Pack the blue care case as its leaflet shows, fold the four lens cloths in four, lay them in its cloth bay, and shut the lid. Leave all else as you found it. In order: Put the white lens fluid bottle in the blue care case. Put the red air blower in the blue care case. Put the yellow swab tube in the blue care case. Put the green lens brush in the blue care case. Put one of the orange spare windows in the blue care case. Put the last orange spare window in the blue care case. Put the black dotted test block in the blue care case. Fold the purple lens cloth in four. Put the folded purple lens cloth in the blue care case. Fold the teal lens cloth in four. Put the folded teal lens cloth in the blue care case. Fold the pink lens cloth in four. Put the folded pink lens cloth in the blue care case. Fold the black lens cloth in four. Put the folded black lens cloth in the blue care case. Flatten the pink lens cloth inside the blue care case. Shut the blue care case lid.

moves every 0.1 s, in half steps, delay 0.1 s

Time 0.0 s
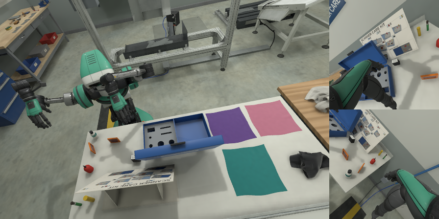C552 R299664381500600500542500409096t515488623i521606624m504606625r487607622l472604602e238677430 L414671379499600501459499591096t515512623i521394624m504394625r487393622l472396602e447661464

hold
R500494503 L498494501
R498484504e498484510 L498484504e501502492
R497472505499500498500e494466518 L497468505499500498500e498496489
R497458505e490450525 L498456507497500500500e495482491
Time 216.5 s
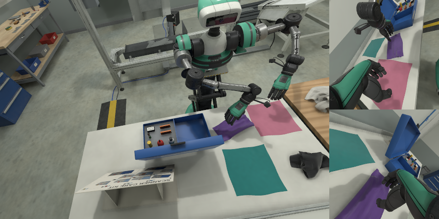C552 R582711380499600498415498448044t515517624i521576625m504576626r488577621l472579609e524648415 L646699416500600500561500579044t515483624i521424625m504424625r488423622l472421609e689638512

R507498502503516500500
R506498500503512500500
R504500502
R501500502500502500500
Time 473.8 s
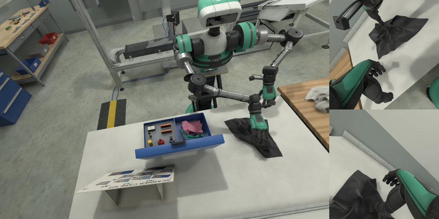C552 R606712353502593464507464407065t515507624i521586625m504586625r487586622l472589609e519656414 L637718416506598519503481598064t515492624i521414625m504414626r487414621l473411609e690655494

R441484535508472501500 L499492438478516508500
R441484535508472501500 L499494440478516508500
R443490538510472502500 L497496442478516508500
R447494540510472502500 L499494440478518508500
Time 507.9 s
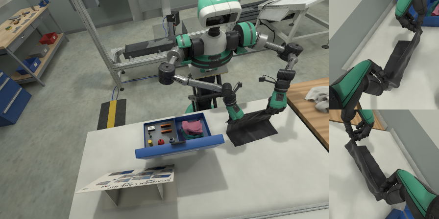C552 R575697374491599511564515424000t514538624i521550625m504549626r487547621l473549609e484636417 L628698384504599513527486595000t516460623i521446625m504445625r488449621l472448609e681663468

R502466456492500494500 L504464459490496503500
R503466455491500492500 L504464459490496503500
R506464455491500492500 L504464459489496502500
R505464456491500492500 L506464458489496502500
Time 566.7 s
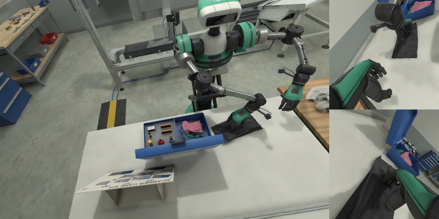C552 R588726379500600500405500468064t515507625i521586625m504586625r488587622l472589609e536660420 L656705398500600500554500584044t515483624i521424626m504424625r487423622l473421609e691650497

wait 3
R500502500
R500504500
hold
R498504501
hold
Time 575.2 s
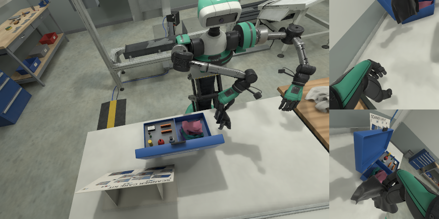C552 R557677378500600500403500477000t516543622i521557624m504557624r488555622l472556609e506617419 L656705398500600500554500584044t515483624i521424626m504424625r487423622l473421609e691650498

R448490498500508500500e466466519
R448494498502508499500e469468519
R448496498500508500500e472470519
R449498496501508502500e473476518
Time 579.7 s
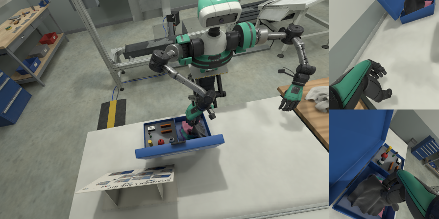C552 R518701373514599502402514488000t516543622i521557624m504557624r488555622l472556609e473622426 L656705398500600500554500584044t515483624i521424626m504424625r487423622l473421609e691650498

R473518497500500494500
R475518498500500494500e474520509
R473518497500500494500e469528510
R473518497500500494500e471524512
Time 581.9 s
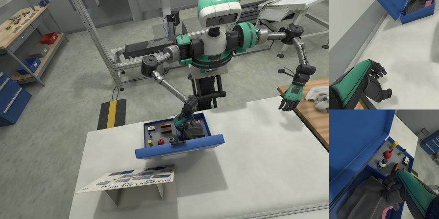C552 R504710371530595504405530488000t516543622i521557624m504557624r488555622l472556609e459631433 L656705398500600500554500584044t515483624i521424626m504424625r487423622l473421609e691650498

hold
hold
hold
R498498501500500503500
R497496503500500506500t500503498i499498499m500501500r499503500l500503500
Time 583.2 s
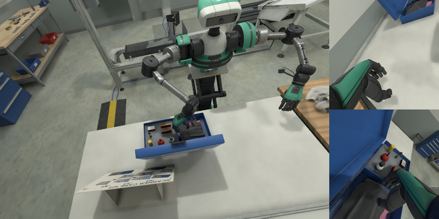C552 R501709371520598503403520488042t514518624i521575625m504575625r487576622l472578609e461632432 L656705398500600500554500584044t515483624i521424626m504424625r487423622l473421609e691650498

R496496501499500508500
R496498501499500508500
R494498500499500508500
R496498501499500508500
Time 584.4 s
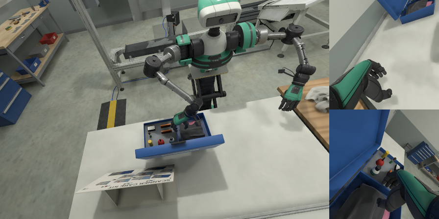C552 R498708371501600500401501488042t514518624i521575625m504575625r487576622l473578609e465630429 L656705398500600500554500584044t515483624i521424626m504424625r487423622l473421609e691650498

R497496500498500507500
R498496501499500508500
R498498501499500508500
R497498500499500508500
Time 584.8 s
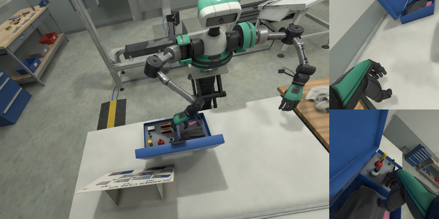C552 R497708371495600500401495488042t514518624i521575625m504575625r487576622l473578609e467630428 L656705398500600500554500584044t515483624i521424626m504424625r487423622l473421609e691650498

R497498500499500508500
R497498500499500508500
R498498501499500508500
R497498500499500508500
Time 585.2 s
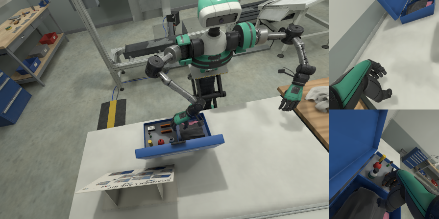C552 R496707371490599499401490488042t514518624i521575625m504575625r487576622l473578609e468629426 L656705398500600500554500584044t515483624i521424626m504424625r487423622l473421609e691650498

R497496500499500508500
R497496500499500508500
R497496500499500508500
R494498500499500508500
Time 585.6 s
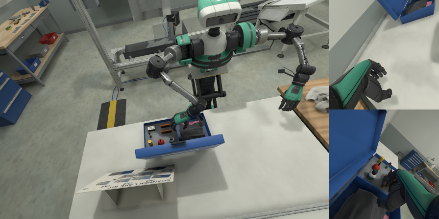C552 R496707371484599498402483488042t514518624i521575625m504575625r487576622l473578609e470629425 L656705398500600500554500584044t515483624i521424626m504424625r487423622l473421609e691650498

R493498501499500508500
R492496499498500510500
R492496499498500510500
R492496499499500508500
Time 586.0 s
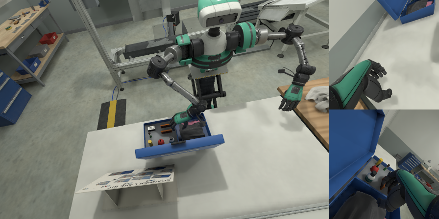C552 R494706370477597497403477488042t514518624i521575625m504575625r487576622l473578609e471629425 L656705398500600500554500584044t515483624i521424626m504424625r487423622l473421609e691650498

R492496499499500508500
R492494499498500507500
R494490500
R496484501
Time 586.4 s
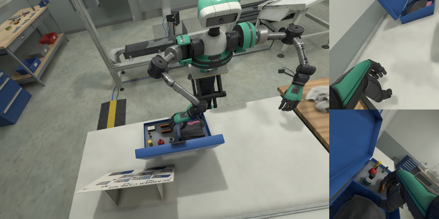C552 R492705370472596496405472488042t514518624i521575625m504575625r487576622l473578609e472628424 L656705398500600500554500584044t515483624i521424626m504424625r487423622l473421609e691650498

R497480500502500499500
R500478500500500497500
R500476500500500497500
R500474500502500496500
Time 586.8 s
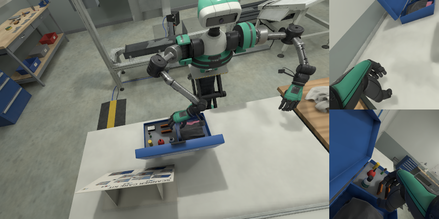C552 R492701370473596496404473488042t514518624i521575625m504575625r487576622l473578609e470627426 L656705398500600500554500584044t515483624i521424626m504424625r487423622l473421609e691650498

R498476501502500496500
R498480501
R500488500500500497500
hold
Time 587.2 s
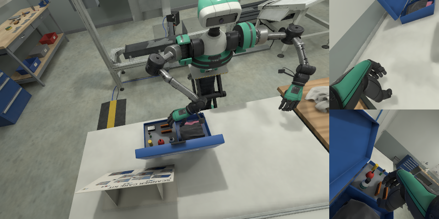C552 R492697370475597497404475488042t514518624i521575625m504575625r487576622l473578609e469625427 L656705398500600500554500584044t515483624i521424626m504424625r487423622l473421609e691650498

R500498500
hold
L497500500500502500500t500502500i500497499m500497500r500497500l500498500
R501498502500496500500 L489498499500504500500t500508500i500492499m500492500r500492500l501495500
R503498500500490500500 L477496498500506500500t500513500i500487500m500487500r500487500l500490500
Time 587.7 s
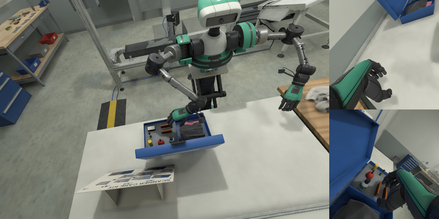C552 R492696370476597497404476488042t514518624i521575625m504575625r487576622l473578609e469625428 L655705398500600500555500584047t515484624i521422625m504422625r487421622l473420609e691650497

R504496502500484497500 L463494497500508500500t500516500i500484500m500484500r500484500l500487498
R505494503502478496500 L452492496500512500500t500517500i500483500m500483500r500483500l500487496
R505490503502472496500 L441490496500514500500t500517499i500487500m500483500r500484500l500487494
R508490503503468497500 L432490495500516500500l499490495
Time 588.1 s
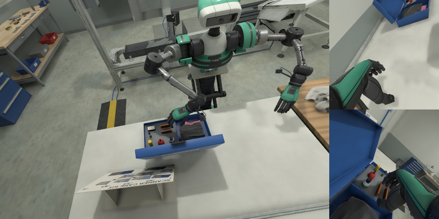C552 R493696370478598495406478475042t514518624i521575625m504575625r487576622l473578609e465624430 L647704397500600500561500580088t515505625i521401625m504402625r487401622l473404607e690653493

R508490503503468495500 L427492495500518500500i500495499
R508492503503468495500 L427490495500520500500
R508490503503466495500 L427490495500520500500
R510492505502466496500 L425490493500518500500e485520452
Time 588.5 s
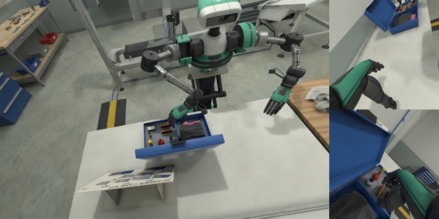C552 R495694371483598493413482454042t514518624i521575625m504575625r487576622l473578609e459623436 L633702396500600500570500571096t515512623i521395624m504394625r487394622l472397603e688659484

R508490503502468496500e464520528 L425490493500518500500l500499499
R508490503503468495500e464528528 L427488495500518500500
R507492502503466495500e465530530 L427490495498518501500
R510492502502466496500e466526532 L427492495498518501500
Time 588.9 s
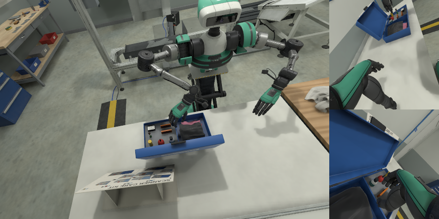C552 R497692372488599491426485434042t514518624i521575625m504575625r487576622l473578609e452628442 L618700394500600500579500561096t515512623i521394624m504394625r487394622l473399604e684663474

R508492503502466496500e472516532 L427492495500518500500
R510494505505468496500e474514531 L427494495500518500500
R511496504505468496500e478514527 L425498493500518500500
R511500504506466498500e482510526 L425502493500520500500
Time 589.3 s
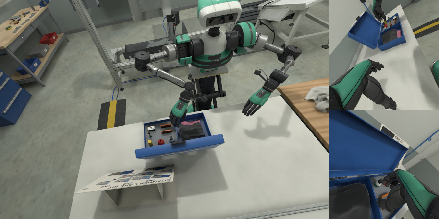C552 R499690372493599491443489418042t514518624i521575625m504575625r487576622l473578609e447631447 L602699393500600500586500551096t515512623i521394624m504394625r487394622l473399604e677667463

R511500504504466499500e482510526 L427502495500520500500
R511500504506466498500 L427504495500518500500
R511496504505468496500 L427498495498518501500
R511500504506468498500e484524519 L425504496498518501500
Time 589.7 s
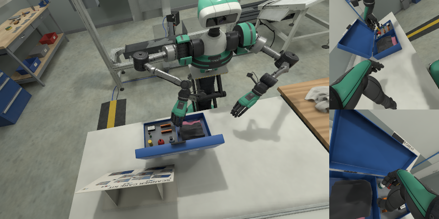C552 R502690373496600494465493407042t514518624i521575625m504575625r487576622l473578609e444633452 L587699391500600500592500539096t515512623i521394624m504394625r487394622l473399604e668670452

R512500505504466499500e487522519 L427504495498518501500
R511500504504468499500 L428502493500518500500
R511500504504470499500 L431504496500518500500
R510498502506472498500 L436500497500516500500
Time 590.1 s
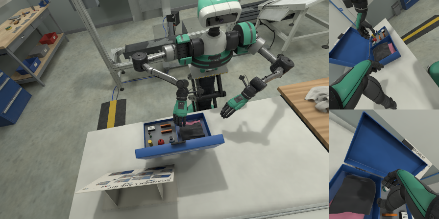C552 R504690374498600496487496401042t514518624i521575625m504575625r487576622l473578609e442637455 L572700390500600501597500526096t515512623i521394624m504394625r487394622l473399604e657671444

R508498503503474497500 L445502497498514501500
R508498503503478497500 L452500496498512501500
R508500503502482499500 L459500496498510501500
R507500502502484499500 L466500497500508500500
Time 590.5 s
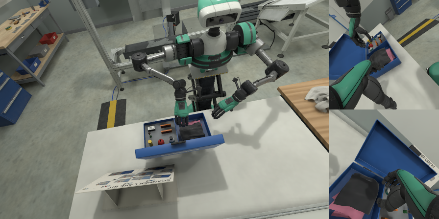C552 R506690375500600499504499400042t514518624i521575625m504575625r487576622l473578609e441638457 L561701389500600500599500516096t515512623i521394624m504394625r487394622l473399604e649671439

R504500502502488499500 L475502498500506500500
R501500502503492500500 L482500500500504500500
L490500501
hold
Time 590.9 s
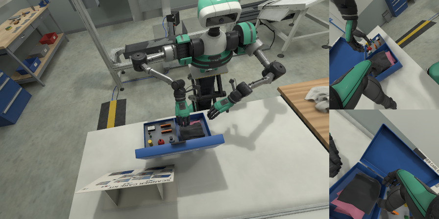C552 R507690375500600500512500401042t514518624i521575625m504575625r487576622l473578609e441638458 L556701389500600500599500512096t515512623i521394624m504394625r487394622l473398604e645671437

hold
hold
hold
hold
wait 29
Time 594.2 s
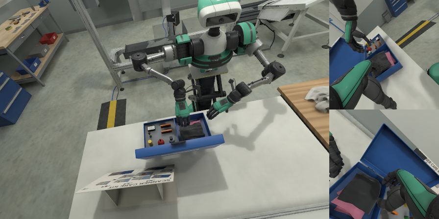C552 R507690375500600500512500401042t514518624i521575625m504575625r487576622l473578609e441638458 L556701389500600500599500513096t515512623i521394624m504394625r487394622l472397603e645671437

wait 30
L493502501496500501500
L484506500492500499500
L479510500489500499500
L477512498487500500500
L476514500486500502500
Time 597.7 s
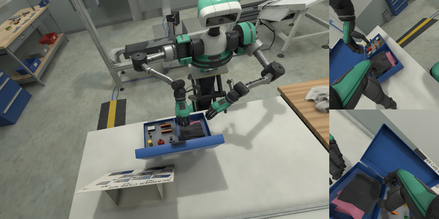C552 R507690375500600500512500401042t514518624i521575625m504575625r487576622l473578609e441638458 L553702388500600494599501513096t515512623i521394624m504394625r487394622l472397603e644672437

L477516501484500500500
L482520500487500500500
L489526499489500502500
L493534501490500501500
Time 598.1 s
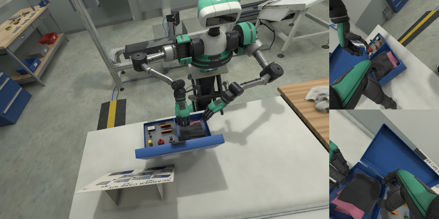C552 R507690375500600500512500401042t514518624i521575625m504575625r487576622l473578609e441638458 L549706388500599485599502513096t515512623i521394624m504394625r487394622l472397603e643675437

L496538501490500501500
L496536501
L498538501496500501500
L497536500
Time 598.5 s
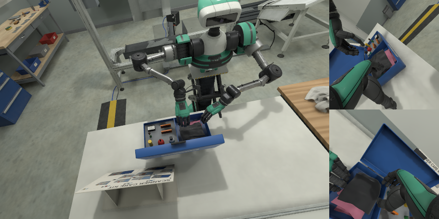C552 R507690375500600500512500401042t514518624i521575625m504575625r487576622l473578609e441638458 L548714388499598480599503512096t515512623i521394624m504394625r487394622l472397603e644678440

L500534500
L500528500
L500520500
L500510500
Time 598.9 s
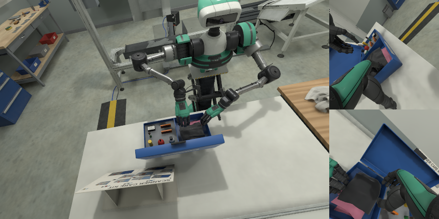C552 R507690375500600500512500401042t514518624i521575625m504575625r487576622l473578609e440638458 L548720388499598479599504512096t515512623i521394624m504394625r487394622l472397603e643681441

hold
hold
hold
hold
hold
hold
hold
hold
hold
hold
hold
L498500501
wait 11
L500500500500498500500
L501502502500496500500
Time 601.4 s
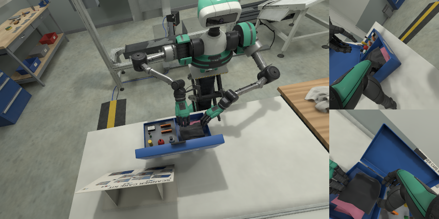C552 R507690375500600500512500401042t514518624i521575625m504575625r487576622l473578609e441638458 L547721388499598479599504512096t515512623i521394624m504394625r487394622l472397603e643681441

L500502503500496500500
L500502503500496500500
L498502501500496500500
L498502501499494498500
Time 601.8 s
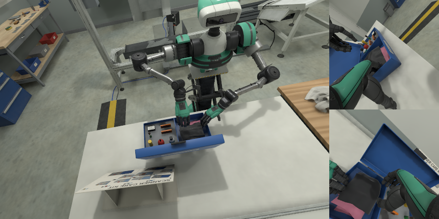C552 R507690375500600500512500401042t514518624i521575625m504575625r487576622l473578609e441638458 L547722388500598479599504515096t515512623i521394624m504394625r487394622l472397603e643681441

L498502501499494498500e502496499
L498502504500494500500e502496499
hold
L500504503500496500500
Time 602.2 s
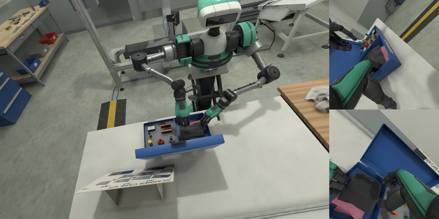C552 R507690375500600500512500401042t514518624i521575625m504575625r487576622l473578609e440638458 L547722389501598479598503519096t515512623i521394624m504394625r487394622l472397603e644681441

L498504501499494498500
L498502501499494498500
L500500503500496500500
L500502503500496500500
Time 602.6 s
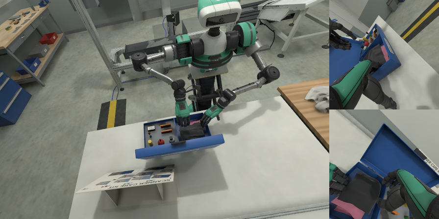C552 R507690375500600500512500401042t514518624i521575625m504575625r487576622l473578609e441638458 L547723389502598478597503523096t515512623i521394624m504394625r487394622l472397603e643682441

L500502503498494501500
L497502503497494500500
L498504501
L498506501500496500500
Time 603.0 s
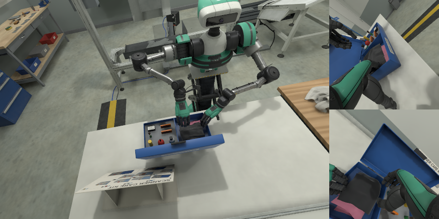C552 R507690375500600500512500401042t514518624i521575625m504575625r487576622l473578609e441638458 L547724389503597477596503526096t515512623i521394624m504394625r487394622l472397603e643682442

L500508500
L498510501
L497512500
L497512500
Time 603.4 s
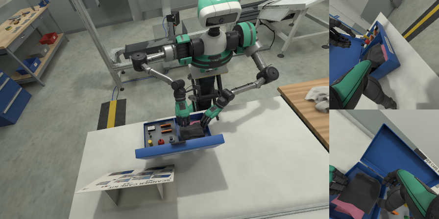C552 R507690375500600500512500401042t514518624i521575625m504575625r487576622l473578609e441638458 L546726389503597478596503528096t515512623i521394624m504394625r487394622l472397603e643683442

hold
L500502500
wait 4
Ll499498499
hold
hold
hold
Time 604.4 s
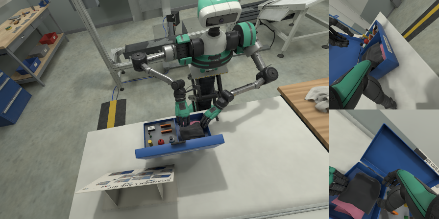C552 R507690375500600500512500401042t514518624i521575625m504575625r487576622l473578609e441638458 L546727389503597478596503528096t515512623i521394624m504394625r487394622l471395602e643684442

hold
Ll500501500
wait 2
Ll501501501
hold
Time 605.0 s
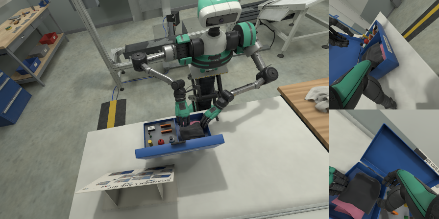C552 R507690375500600500512500401042t514518624i521575625m504575625r487576622l473578609e441638458 L546727389503597478596503528096t515512623i521394624m504394625r487394622l472396602e643684442

hold
Ll500499500
hold
hold
hold
Ll499498499
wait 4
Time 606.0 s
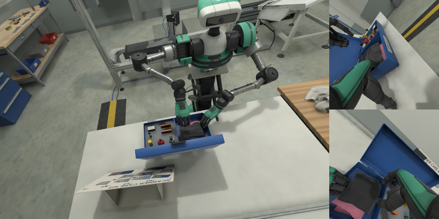C552 R507690375500600500512500401042t514518624i521575625m504575625r487576622l473578609e441638458 L546727389503597478596503528096t515512623i521394624m504394625r487394622l472395602e643684442

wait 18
L500502500
L500504500
hold
hold
hold
L500500506
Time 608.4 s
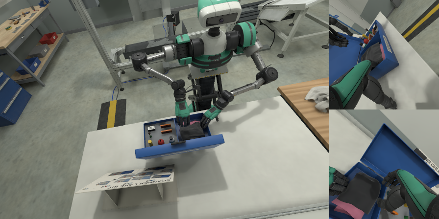C552 R507690375500600500512500401042t514518624i521575625m504575625r487576622l473578609e441638458 L546728389503597478596503528096t515512623i521394624m504394625r487394622l472395602e643684443

L501500510
L500500513
L499500511
L498500513
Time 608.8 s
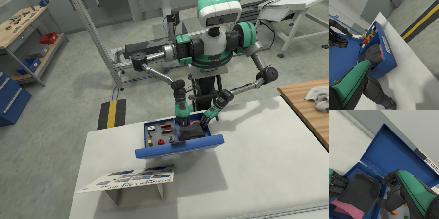C552 R507690375500600500512500401042t514518624i521575625m504575625r487576622l473578609e441638458 L546728391503597477596503528096t515512623i521394624m504394625r487394622l472395602e643684443

L499500511
hold
L500500503
hold
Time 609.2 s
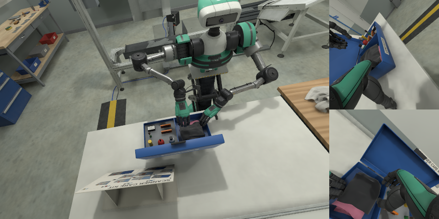C552 R507690375500600500512500401042t514518624i521575625m504575625r487576622l473578609e440638458 L546728393503597478596503528096t515512623i521394624m504394625r487394622l472395602e644685444

hold
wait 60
L502498499504502499500
L502498499508504501500
L502498499510504502500
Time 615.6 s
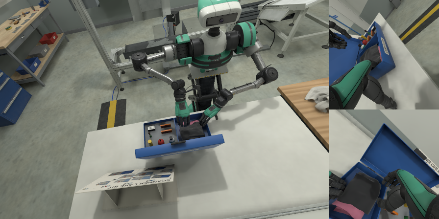C552 R507690375500600500512500401042t514518624i521575625m504575625r487576622l473578609e440638458 L546727393503598480596502526096t515512623i521394624m504394625r487394622l472395602e643684443

L502498499511504501500l500501500
L502498496511504501500
L502498496511504501500l500501501
L502498496511504501500l501501501
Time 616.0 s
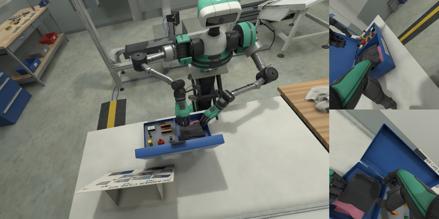C552 R507690375500600500512500401042t514518624i521575625m504575625r487576622l473578609e441638458 L546727392502599488597501524096t515512623i521394624m504394625r487394622l472396602e642683442

L503498497511504501500
L503500497513504502500l501500500
L503502497513504502500l499499500
L502502496513504502500
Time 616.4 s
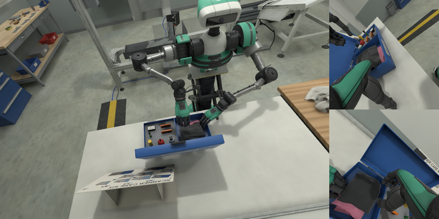C552 R506690375500600500512500401042t514518624i521575625m504575625r487576622l473578609e440638458 L546727392500600496598501521096t515512623i521394624m504394625r487394622l473395602e641683441

L502502496513502502500
L503504497510502502500
L503504497508502501500
hold
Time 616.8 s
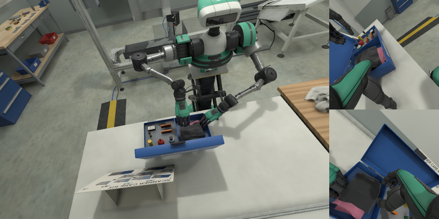C552 R507690375500600500512500401042t514518624i521575625m504575625r487576622l473578609e440638458 L546727392498600502598501518096t515512623i521394624m504394625r487394622l472395602e639683440

Ll499500500
hold
Ll499500500
hold
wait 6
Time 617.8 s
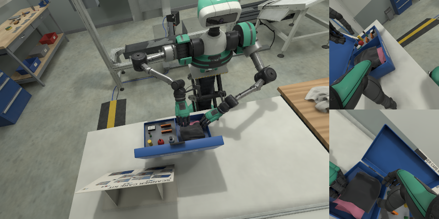C552 R506690375500600500512500401042t514518624i521575625m504575625r487576622l473578609e441638458 L546727391498600503598501518096t515512623i521394624m504394625r487394622l472396602e639682440

hold
Ll500501500
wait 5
Ll500499499
hold
Ll500498499
hold
